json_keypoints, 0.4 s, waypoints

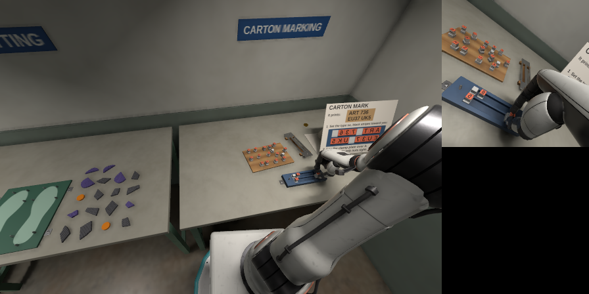R 428 -362 63, 1 0 -100, 100 6 1, 0, tips 21 51 176, 23 80 178, 9 64 89, -14 60 80, -31 60 72. Base. Camera 20 151 729, 67 -3 -74, -5 -100 0
{"arm": {"points": [427.0, -362.3, 183.4, 418.4, -363.0, 63.3, 438.3, -361.8, 63.5], "thumb": [21.5, 51.1, 176.2], "index": [22.7, 80.4, 177.9], "middle": [9.3, 63.9, 89.1], "ring": [-14.1, 60.2, 79.8], "little": [-31.3, 59.6, 71.9]}, "base": [0.0, 0.0, 0.000]}

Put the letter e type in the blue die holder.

{"arm": {"points": [428.4, -362.0, 175.6, 419.7, -363.6, 55.5, 439.6, -362.3, 55.7], "thumb": [22.3, 60.7, 173.4], "index": [23.7, 71.5, 175.0], "middle": [9.2, 63.4, 89.0], "ring": [-14.7, 59.8, 80.4], "little": [-30.8, 59.6, 71.8]}}
